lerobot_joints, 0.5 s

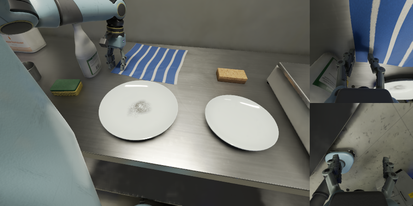R joints 22 20 71 19 -94 -7, 485 -406 889, 0 0 -100, 0 -100 0, 104. L joints 4 53 66 54 -90 17, 308 632 912, -18 -5 -98, 60 -80 -7, 38. Torso joints 610. Camera 116 65 1289, 39 55 -73, 82 -58 0
{"right_j1.pos": 22.4, "right_j2.pos": 20.1, "right_j3.pos": 70.5, "right_j4.pos": 18.6, "right_j5.pos": -93.8, "right_j6.pos": -6.6, "right_grip.pos": 100, "left_j1.pos": 4.4, "left_j2.pos": 53.4, "left_j3.pos": 65.7, "left_j4.pos": 53.8, "left_j5.pos": -90.4, "left_j6.pos": 17.5, "left_grip.pos": 37, "t1.pos": 610.5}

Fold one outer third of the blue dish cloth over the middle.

{"right_j1.pos": 22.5, "right_j2.pos": 20.0, "right_j3.pos": 70.4, "right_j4.pos": 18.4, "right_j5.pos": -93.8, "right_j6.pos": -6.6, "right_grip.pos": 100, "left_j1.pos": 5.1, "left_j2.pos": 52.4, "left_j3.pos": 64.4, "left_j4.pos": 52.4, "left_j5.pos": -89.9, "left_j6.pos": 16.8, "left_grip.pos": 34, "t1.pos": 610.3}
